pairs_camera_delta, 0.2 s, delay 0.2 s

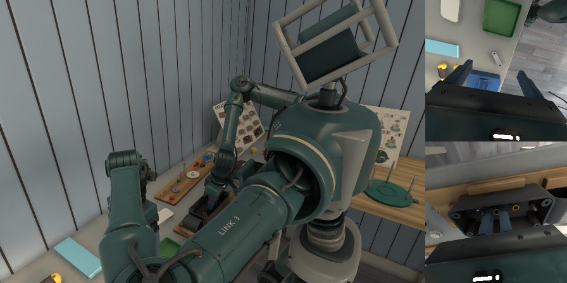R -2 236 913, -20 84 51, -46 38 -80, 14. L -177 237 584, 0 90 43, 85 23 -48, 99. Base. Camera 1494, 1 -90 -43

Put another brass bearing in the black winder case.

R: position x=-5 y=+0 z=+1 rotation rx=-6.1 ry=+4.8 rz=-10.3 grip=-14 | L: position x=+0 y=+0 z=+0
